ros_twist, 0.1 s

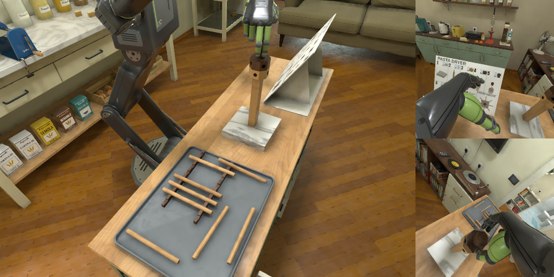R 511 -203 1154, 0 2 -100, 12 -99 -2, 49, tips 14 15 124, 24 79 125, 6 79 125, -10 41 64, -22 40 58. L 465 55 1141, 21 -62 -76, -95 -31 -1, 96, tips 15 12 123, 21 -106 124, 4 -106 125, -13 -107 122, -28 -104 102. Base. Camera 589 -935 1486, -24 67 -70, 95 30 -3

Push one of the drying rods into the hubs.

right_twist: {linear: {x: -0.003, y: -0.003, z: 0.039}, angular: {x: 0.00, y: 0.00, z: 0.00}}
right_gripper: {position: 0.049}
right_thumb: {thumb_x: 0.000, thumb_y: 0.000, thumb_z: 0.000}
right_index: {index_x: 0.000, index_y: 0.000, index_z: 0.000}
right_middle: {middle_x: 0.000, middle_y: 0.000, middle_z: 0.000}
right_ring: {ring_x: 0.000, ring_y: 0.000, ring_z: 0.000}
right_little: {little_x: 0.000, little_y: 0.000, little_z: 0.000}
left_twist: {linear: {x: 0.000, y: 0.000, z: 0.000}, angular: {x: 0.00, y: 0.00, z: 0.00}}
left_gripper: {position: 0.096}
left_thumb: {thumb_x: 0.000, thumb_y: 0.000, thumb_z: 0.000}
left_index: {index_x: 0.000, index_y: 0.000, index_z: 0.000}
left_middle: {middle_x: 0.000, middle_y: 0.000, middle_z: 0.000}
left_ring: {ring_x: 0.000, ring_y: 0.000, ring_z: 0.000}
left_little: {little_x: 0.000, little_y: 0.000, little_z: 0.000}
cmd_vel: {linear: {x: 0.000, y: 0.000}, angular: {z: 0.00}}
